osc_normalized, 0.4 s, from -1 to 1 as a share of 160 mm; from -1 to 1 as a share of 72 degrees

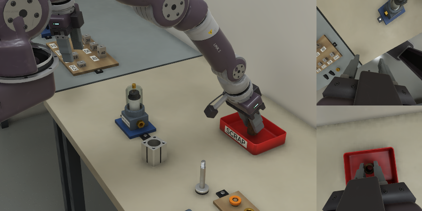R 626 -352 890, 45 -13 -88, -28 -96 0, 27. L 430 114 1033, 14 -3 -99, -91 -40 -11, 58. Base. Camera -362 -850 1587, 66 55 -51, 64 -77 0

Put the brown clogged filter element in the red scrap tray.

[0.001, 0.000, -0.039, 0.000, 0.000, 0.000, 0.53, 0.000, 0.000, 0.000, 0.000, 0.000, 0.000, -0.24, 0.000, 0.000, 0.000]
